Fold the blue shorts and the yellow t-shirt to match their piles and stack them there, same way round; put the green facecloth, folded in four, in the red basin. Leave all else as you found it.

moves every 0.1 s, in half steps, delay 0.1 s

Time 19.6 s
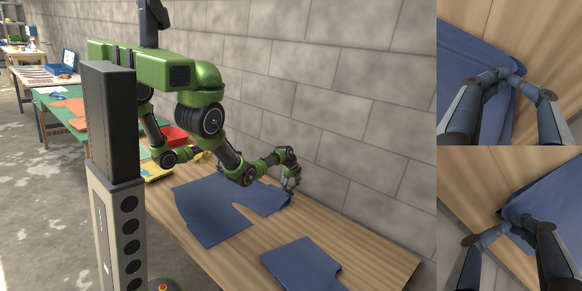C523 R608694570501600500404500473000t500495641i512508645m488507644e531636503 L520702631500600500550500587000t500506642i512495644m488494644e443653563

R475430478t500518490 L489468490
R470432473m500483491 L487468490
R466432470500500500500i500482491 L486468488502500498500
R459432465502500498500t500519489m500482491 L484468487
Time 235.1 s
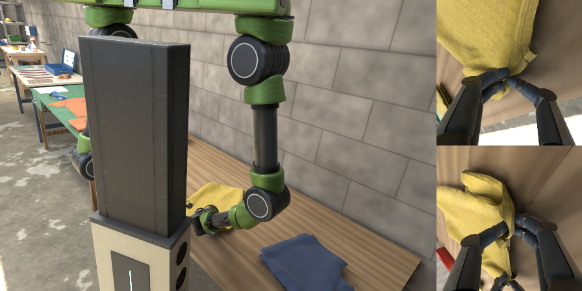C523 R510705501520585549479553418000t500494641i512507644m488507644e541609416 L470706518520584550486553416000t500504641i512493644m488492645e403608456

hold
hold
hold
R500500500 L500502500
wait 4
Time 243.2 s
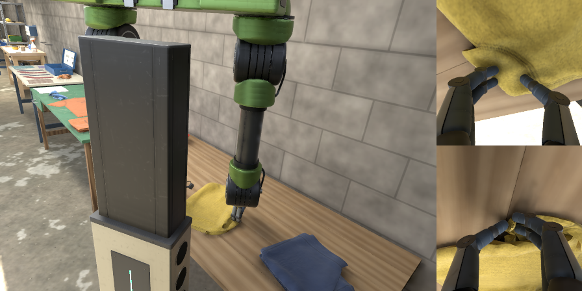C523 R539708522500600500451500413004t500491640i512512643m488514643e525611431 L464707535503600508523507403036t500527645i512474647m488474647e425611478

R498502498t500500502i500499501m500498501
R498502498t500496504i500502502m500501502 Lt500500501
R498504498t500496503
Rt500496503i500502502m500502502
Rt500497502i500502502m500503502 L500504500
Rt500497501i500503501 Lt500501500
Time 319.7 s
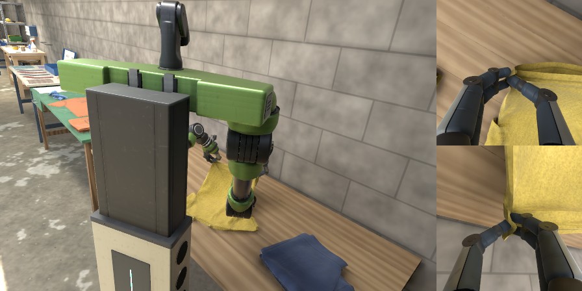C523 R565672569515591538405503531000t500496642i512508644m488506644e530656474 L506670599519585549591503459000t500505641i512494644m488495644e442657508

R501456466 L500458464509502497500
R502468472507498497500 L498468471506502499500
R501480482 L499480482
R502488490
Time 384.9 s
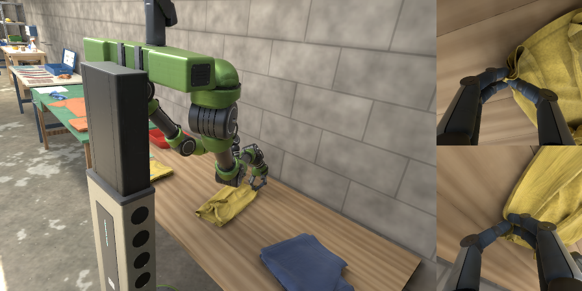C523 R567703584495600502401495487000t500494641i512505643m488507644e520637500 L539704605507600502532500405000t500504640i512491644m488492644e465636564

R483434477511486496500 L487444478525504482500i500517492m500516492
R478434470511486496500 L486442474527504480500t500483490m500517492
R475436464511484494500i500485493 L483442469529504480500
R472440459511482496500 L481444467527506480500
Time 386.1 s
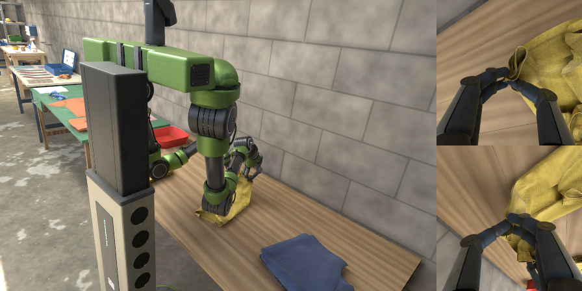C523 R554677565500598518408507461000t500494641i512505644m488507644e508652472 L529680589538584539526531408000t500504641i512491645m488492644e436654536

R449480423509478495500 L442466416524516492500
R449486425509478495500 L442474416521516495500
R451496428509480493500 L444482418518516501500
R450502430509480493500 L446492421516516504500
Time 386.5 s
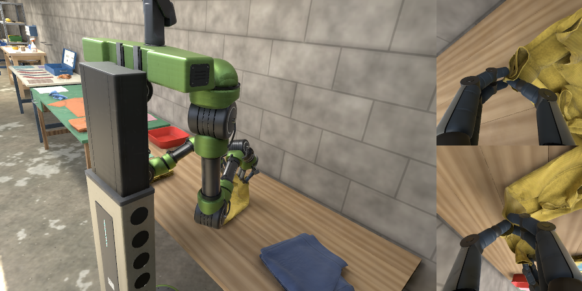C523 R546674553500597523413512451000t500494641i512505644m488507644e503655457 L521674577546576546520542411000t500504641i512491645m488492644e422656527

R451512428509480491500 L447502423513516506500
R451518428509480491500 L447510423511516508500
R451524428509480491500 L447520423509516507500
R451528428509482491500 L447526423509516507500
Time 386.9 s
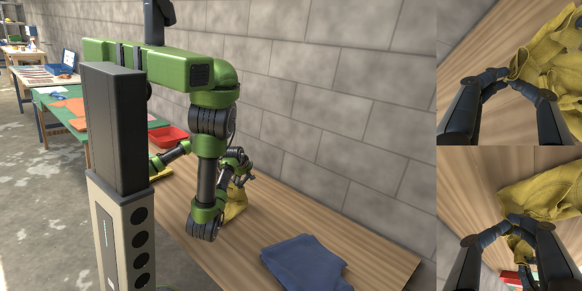C523 R539675543501596528420518443000t500494641i512505644m488507644e496655441 L513674565548573548511549414000t500504641i512491645m488492644e410655522

R452534430510482489500 L447534423509516507500
R452538430510482489500 L447536425509518509500
R454540432510482489500 L449540427509518509500
R455540436508482489500 L452542432509520509500
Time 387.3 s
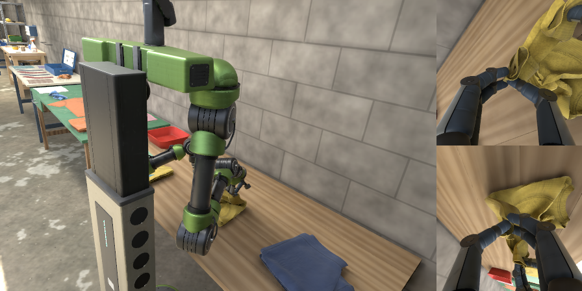C523 R532680532504594533427525437000t500494641i512505644m488507644e491652423 L505679553549573547502553415000t500504641i512491645m488492644e398653520

R460542443508482489500 L457544439507518509500
R463542450507484491500 L460544445504516511500
R470544457505486491500 L467544454502514510500
R474542461505488493500t500519490 L472544461500514512500
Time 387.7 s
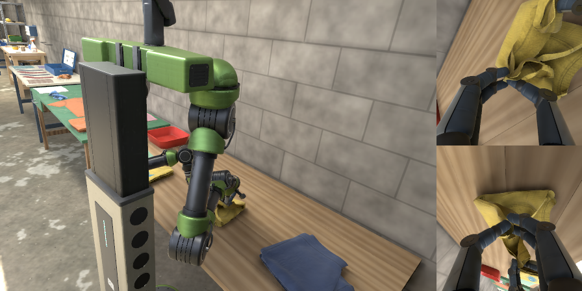C523 R525686523506592538435532432000t500494641i512505644m488506644e488646407 L498685543550574546491557418000t500504641i512491645m488492644e388650523

R479538468503490492500 L477540468498512512500
R482534475503492494500t500519489 L482536475496510512500
R487528482503494494500t500519489i500485492 L487528480496508510500
R490522486503494496500 L490522486497506508500
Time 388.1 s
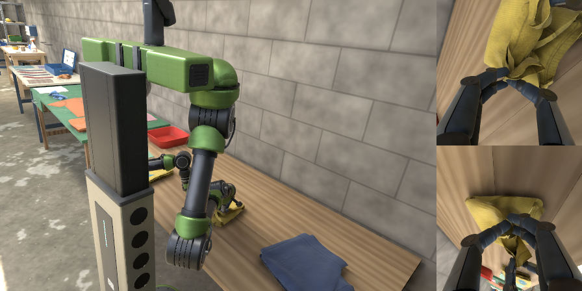C523 R522692518507591540440536429000t500494642i512505644m488507644e488641399 L494692537548577542482556419000t500504641i512491645m488492644e385649525

R493512491 L493514491i500517492
hold
L498504498500502502500
hold
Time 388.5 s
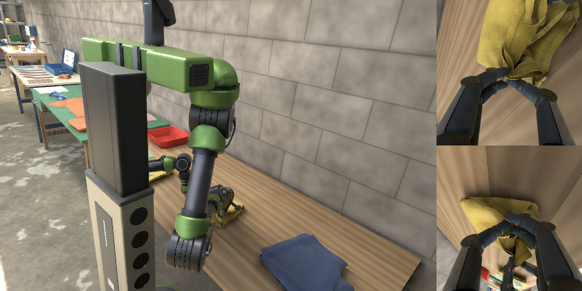C523 R521695516507591542442538428000t500494642i512505644m488507644e488640397 L493694536547579540479554419000t500504641i512491645m488492644e385649525

hold
hold
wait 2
R500502502
L500500502
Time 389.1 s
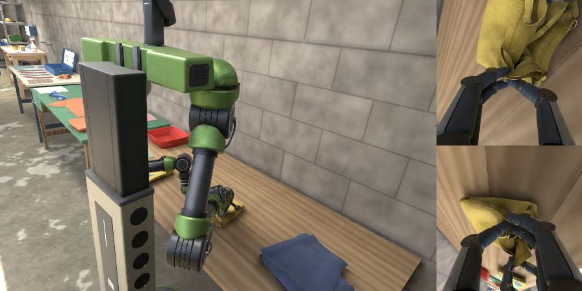C523 R521695516507591542442538428000t500494642i512505644m488507644e488640397 L493695535547579540478554419000t500504641i512492645m488492644e385649525

hold
hold
hold
R500504500503498494500 L500504500504502499500
R498508498507496491500 L498508500510506500500
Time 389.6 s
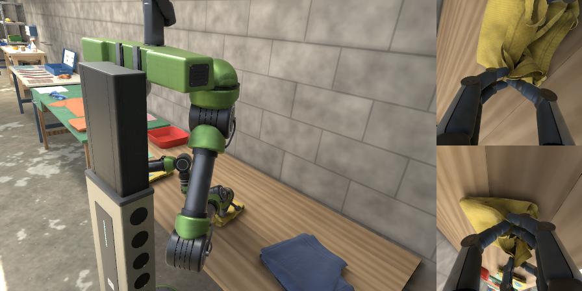C523 R521695516507591541442538428000t500494642i512505644m488507644e488640397 L493695536546579540478554419000t500504641i512492645m488492644e385649525

R499514496510492487500 L496512497516510499500
R499516494515490484500 L494514497520514499500
R499518494515490480500 L494516497522514499500
R499518494515488480500 L492516497522514501500
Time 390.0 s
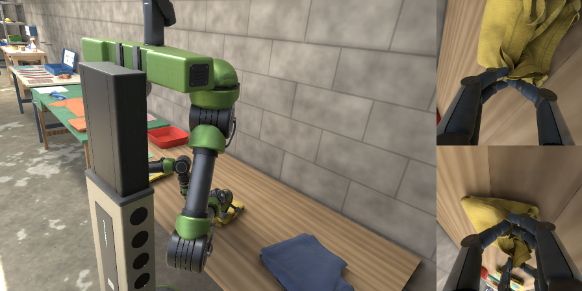C523 R521697516511588546447544428000t500494642i512505644m488507644e488639395 L493696536549576543475559424000t500504641i512492645m488492644e384648527

R497518493515488482500 L494514497520514501500
R499516496513490484500 L494512497516512500500
L496508499512508500500
R496506497
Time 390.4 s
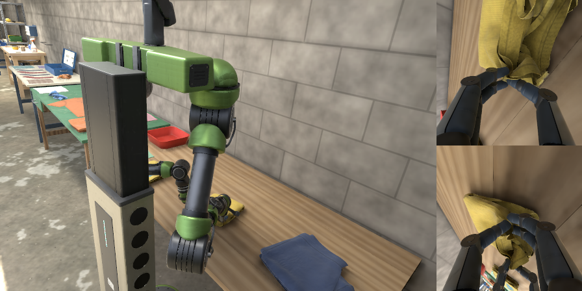C523 R521699515517583553456555429000t500494642i512505644m488507644e489637392 L492698535551571547469567433000t500504641i512492645m488492644e383648531

hold
hold
R500500500
hold
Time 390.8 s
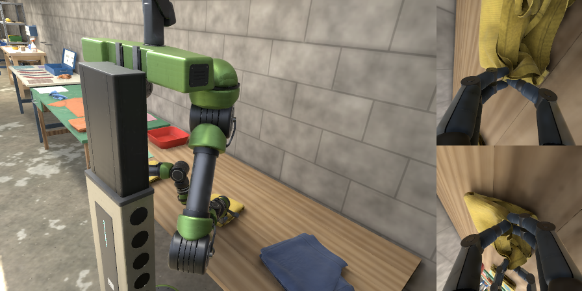C523 R521700515518581555458557429000t500494642i512505644m488507644e490636392 L492699535552570549468569435000t500504641i512492645m488492644e383648532

hold
Rt500517490i500486493m500484492 Lt500484492i500516493m500515493
Rt500514493i500489495m500487494 Lt500486493i500514493m500514494
R500500500500498500500t500509496i500493497m500491496 Lt500492497i500510496m500509497
Rt500498501i500503501m500502500 L500500500500500502500t500504502i500500499m500499500
Rt500489503i500511502m500509502 Lt500513504i500492501m500492501
Rt500488504i500511502m500509502 Lt500514504m500492501
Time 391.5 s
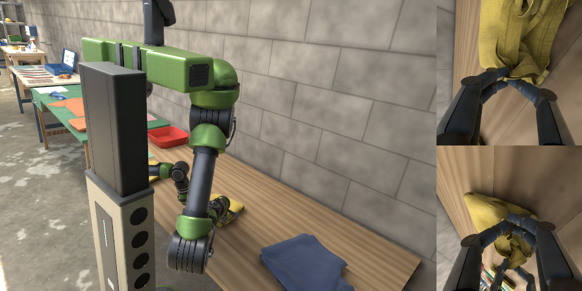C523 R521700515518581555458557429000t500494642i512506644m488507645e489636392 L492699535552570549468569435000t500505641i512491645m488491645e383648532

R500498498t500485503i500513502m500512502 L498498498t500516503i500488502m500489502
Rt500493501i500506501m500506501 Lt500507501i500494501m500494501
R498498498t500493500i500507500m500508500 L498498498498500500500t500507501i500493501m500493501
R498498498t500497500i500504500m500504500 L496498497t500503500i500496500
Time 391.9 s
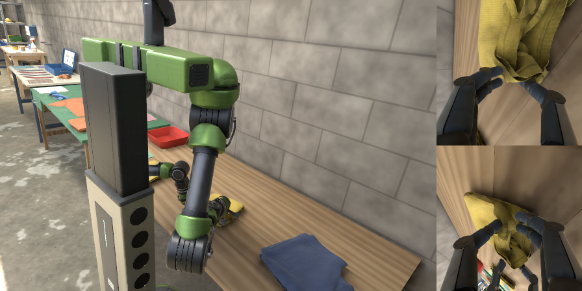C523 R521700515518581555459557429022t500479645i512519647m488519647e489636392 L492699535552570549467569435023t500521645i512481647m488481647e383648532

R497498495t500495500i500506500m500506500 L497498495t500505500i500495500m500495500
L495498495t500503500
R495500493 L495498493500500502500
R495500491m500501500 L491500491502502502500
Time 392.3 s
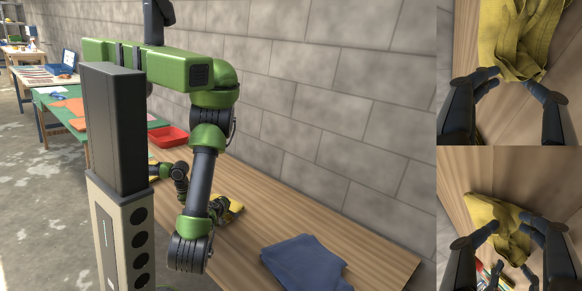C523 R520700514518581555459557429033t500474645i512524647m488525647e489636391 L491699534552571548468568435033t500526646i512476647m488476647e383648532

R492500487 L490500488m500499500
R492498487 L490498488
R492498485 L490498488502502502500
R492498485 L488498488502502502500
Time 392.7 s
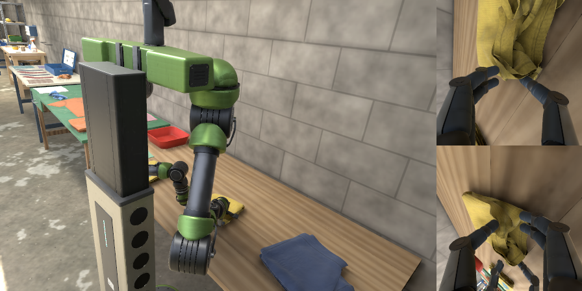C523 R519700512518581555459557429034t500474645i512525647m488525647e491635389 L490698533552571548466568435033t500526646i512475647m488475647e383647534

R492496485 L488496488504504503500
R494494487500500502500 L489492490502504502500
R496486489 L491486493501504504500
R496480489497502504500 L491480495501504504500
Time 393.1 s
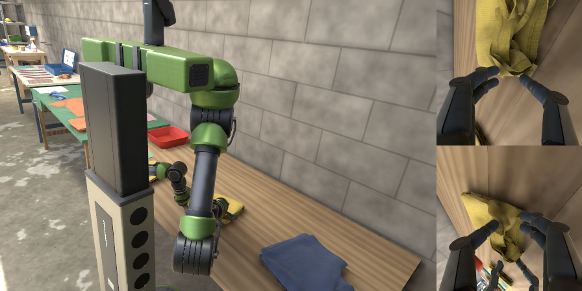C523 R518699510518581555458557429034t500474645i512525647m488525647e492633387 L488698531552571548464569437034t500526646i512475647m488475647e382647536

R495472491497502504500 L491474495501506506500
R497468491497502504500 L493470495501506506500
R497468493497502504500 L495470495
R499470496497502504500 L496472497499504504500
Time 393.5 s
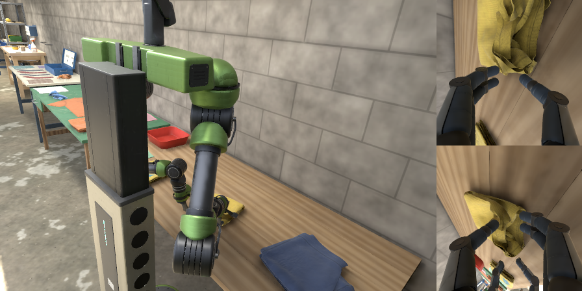C523 R518695509517582554457555429034t500474645i512525647m488525647e493631385 L487694530551572547460568438034t500526646i512475647m488475647e382647536

R499474496497502504500 L496478497499504504500
R498480498 L496484499
L498490500
hold
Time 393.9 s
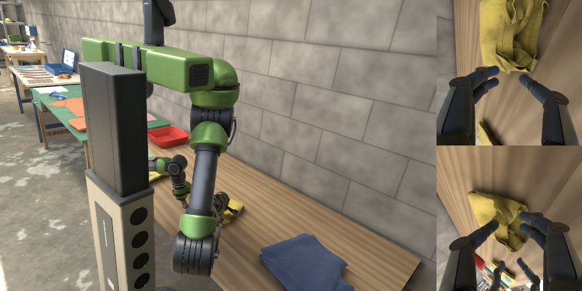C523 R518691508516583553455554429034t500474645i512525647m488525647e493630384 L486691530550573546458567439034t500526646i512475647m488475647e383647536

hold
hold
R501498504498502502500 L499498506502504500500i500499500
R501496508493504505500 L498496510504506501500t500501500m500499500
R502494514486508510500 L497494520506512499500
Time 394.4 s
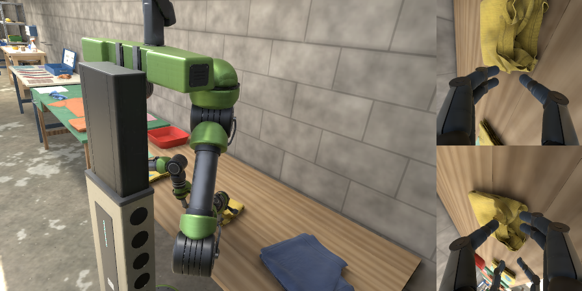C523 R518691508516584553455553429034t500474645i512525647m488525647e493630384 L486690530550573546458567439034t500526646i512475647m488475647e383647536

R501494518479508515500 L496492526508516499500i500499500
R502494527471510518500 L494490536510522500500
R499492532466512521500 L496488542512528502500t500501500m500499500
R498492538462512522500 L495488546514530502500
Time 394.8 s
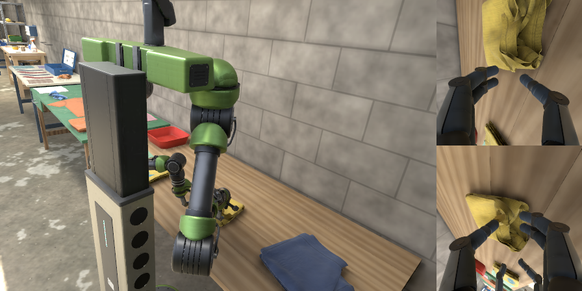C523 R518690510513588546449546427034t500474645i512525647m488525647e492634388 L486689532553572545454569444035t500527646i512474647m488474647e380646534

R496494538462512524500 L495486548516532504500i500499500
R496494538462512522500 L497486546516532504500
R496494538462512520500 L497486546517534507500t500501500m500499500
R496496538465512519500 L497490544517534507500
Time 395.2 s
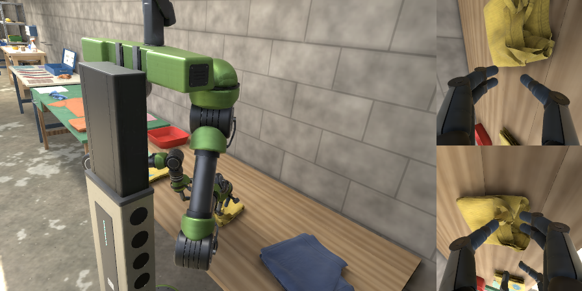C523 R518690515504597526439523424034t500474645i512525647m488525647e492644403 L486687540560569540444572459037t500528646i512473647m488473647e376645528

R496496540465512517500 L499490542519534507500i500499500
R496498542467510515500 L499490542519532507500
R495500544467510515500 L502490541519532509500t500501500m500499500
R495502546467510515500 L502490541519534511500
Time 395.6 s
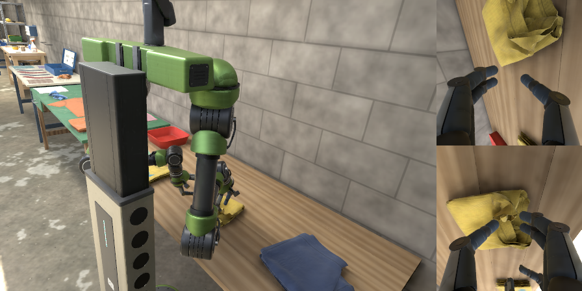C523 R517689521496600508433503426034t500474645i512525647m488525647e495651420 L485685547564568535436573476038t500528646i512473647m488473647e376644521

R494504550468510513500 L502490539518534513500i500499500
R492506551468510513500 L502490537518536515500
R492508553468510511500 L503490535518536515500t500501500i500499500m500499500
R490508551470510510500 L505492535518538517500
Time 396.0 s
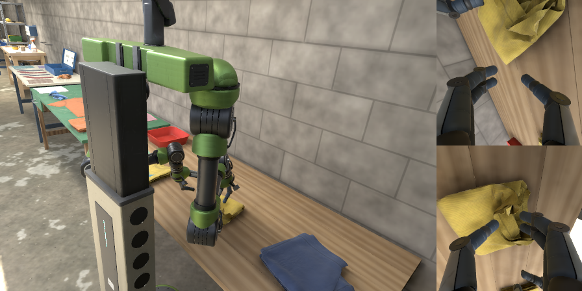C523 R516690528489599491430485430034t500474645i512525647m488525647e498655439 L486684553566569530429570496040t500529646i512472647m488472647e379645515

R491510547472508508500 L505492535518538517500i500499500m500499500
R492512539479508507500 L505494533517538519500
R493514531483506507500 L507494533517540519500t500501500i500499500m500499500
R495518519489504504500 L507496531517540519500
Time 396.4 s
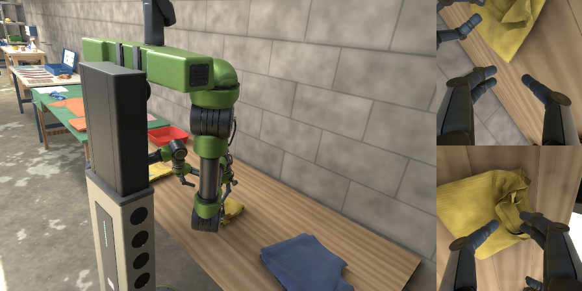C523 R515692535483596477428472437034t500474645i512525647m488525647e500656455 L487683558565572523424563517041t500530646i512471647m488471647e384647513

R498524512493502503500 L507496533519540519500i500499500m500499500
R499532504 L507498531519542519500
R500538500 L509498532517542519500t500501500i500499500m500499500
R500536498 L509498532517544521500
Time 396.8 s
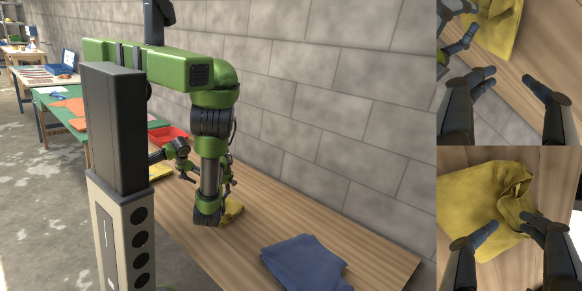C523 R514695538481594472427467440034t500474645i512525647m488525647e501655460 L488683563562577516424553539043t500531646i512470647m488470647e390649512

R498532498 L512496530517544521500i500499500m500499500
R497522495 L510498528517542521500
R492512489 L510498524515542519500t500501500i500499500m500499500
R487504482 L509500522515542519500
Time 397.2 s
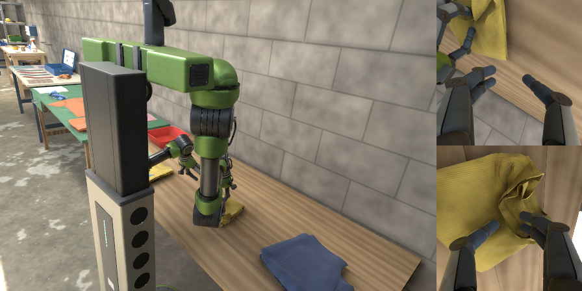C523 R514700538480594472427467440034t500474645i512525647m488525647e500655459 L489682568556582509431541560044t500531646i512470647m488470647e396652513

R482498473 L511500520515542519500t500501500i500499500m500499500
R479498468 L509502518513542518500
R477498466 L512502516513542518500t500501500i500499500m500499500
R479496466 L512502514511542518500
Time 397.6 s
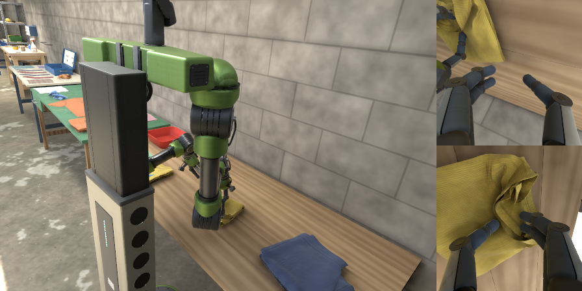C523 R512701535481594472427467440034t500474645i512525647m488525647e500656455 L491683571549587504443529577046t500532646i512469647m488469647e401653515

R479496466502500498500 L512500512511544518500t500501500i500499500m500499500
R479492468 L513500510511544518500
R477492466505500497500 L513502510511544518500t500501500i500499500m500499500
R477492468507500495500 L513502508509544518500
